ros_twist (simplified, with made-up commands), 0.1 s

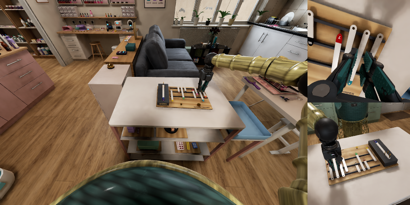R 893 -187 59, -13 -2 -99, 19 -98 -1, 17. Camera 129 20 576, 69 18 -70, 26 -97 0

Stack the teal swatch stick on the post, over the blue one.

twist: {linear: {x: 0.000, y: -0.001, z: 0.000}, angular: {x: 0.00, y: 0.00, z: 0.00}}
gripper: {position: 0.017}
